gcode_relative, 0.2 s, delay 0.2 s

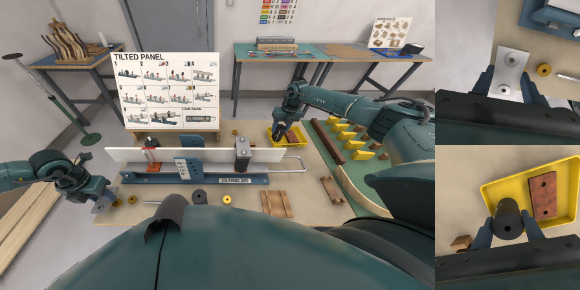R 532 -447 65, 1 0 -100, -26 -96 0, 50. L 390 308 53, 1 0 -100, -26 -97 0, 48. Base. Head -15 49. Camera 105 -20 549, 64 -17 -75, -26 -97 0

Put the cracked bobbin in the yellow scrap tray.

T1 G91 G1 X0.0 Y0.0 Z0.0 A0.0 B0.0 C0.0 S63.6
T2 G91 G1 X0.0 Y0.0 Z0.0 A0.0 B0.0 C0.0 S30.1
